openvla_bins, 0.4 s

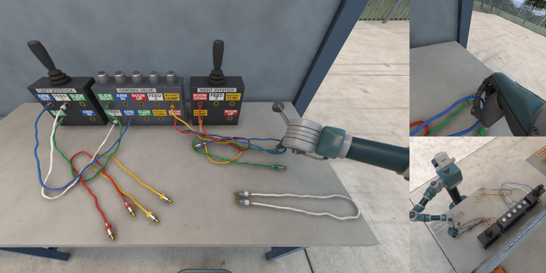R 291 36 596, -16 42 89, 90 -30 30, 0, tips 19 36 106, 19 52 108, 6 45 63, -11 43 56, -22 42 51. Base. Head 0 47. Camera 517, 0 -68 -73

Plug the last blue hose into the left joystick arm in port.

139 122 120 128 129 131 0 128 128 128 128 128 128 128 128 128 128 128 128 128 128 128 128 128 128 128 128
